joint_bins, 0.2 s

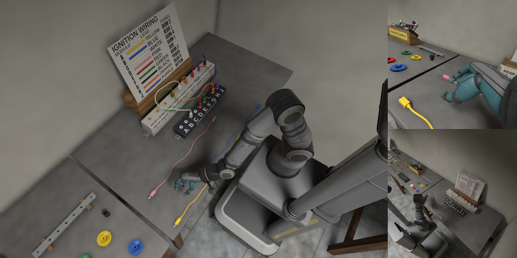R joints -29 22 24 136 20 -37 24, 337 361 941, 5 60 -80, 97 16 18, 16, tips 13 20 104, 13 59 105, 6 36 62. Torso joints 579. Base. Camera 136 560 1873, 31 -43 -85, -81 -59 1

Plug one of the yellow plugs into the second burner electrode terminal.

115 140 136 123 155 119 136 49 128 128 128 128 128 128 128 128 128 128 128 128 128
